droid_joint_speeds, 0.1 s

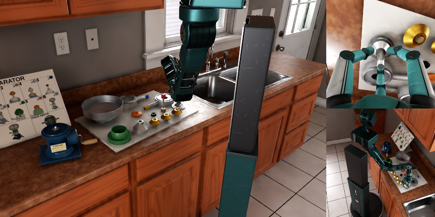R joints 61 24 84 -38 -94 -113, 253 -428 60, 0 0 -100, 72 70 0, 34, tips 0 -25 153, 22 13 152, -22 13 152. Torso joints 804. Base. Camera -73 959 752, 26 -85 -46, -96 -29 1

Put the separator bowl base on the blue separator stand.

[0.00, 0.00, 0.00, 0.00, 0.00, 0.00, 0.77, 0.000, 0.020, 0.000, -0.010, -0.006, 0.005, 0.010, -0.006, 0.005, 0.000, 0.000, 0.000, 0.00]
